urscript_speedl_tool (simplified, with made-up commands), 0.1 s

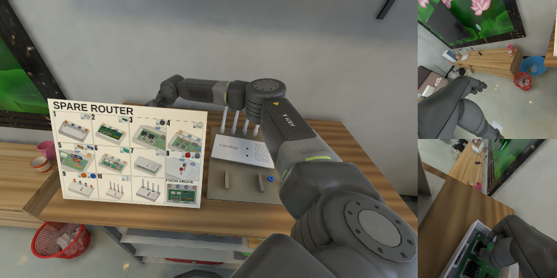R -200 484 558, 0 100 1, -92 0 39, 0, tips 15 36 124, 16 57 125, 6 44 69, -10 41 62, -22 40 56. L -483 206 -153, 0 100 0, 76 0 -65, 96, tips 15 12 123, 21 -106 124, 4 -106 125, -13 -107 122, -28 -104 102. Base. Head -39 40. Camera 532, 5 70 71, 100 -7 0

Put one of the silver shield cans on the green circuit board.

right: speedl(in_tool([0.000, 0.000, 0.000, 0.00, 0.00, 0.00]), a=5)
right: rq_move(242)
right: set_thumb([0.000, 0.000, 0.000])
right: set_index([0.000, 0.000, 0.000])
right: set_middle([0.001, -0.002, 0.013])
right: set_ring([0.000, -0.001, 0.012])
right: set_little([-0.001, 0.000, 0.010])
left: speedl(in_tool([0.000, 0.000, 0.000, 0.00, 0.00, 0.00]), a=5)
left: rq_move(0)
left: set_thumb([0.000, 0.000, 0.000])
left: set_index([0.000, 0.000, 0.000])
left: set_middle([0.000, 0.000, 0.000])
left: set_ring([0.000, 0.000, 0.000])
left: set_little([0.000, 0.000, 0.000])
set_base([0.000, 0.000, 0.00])
set_head([0.00, 0.00])
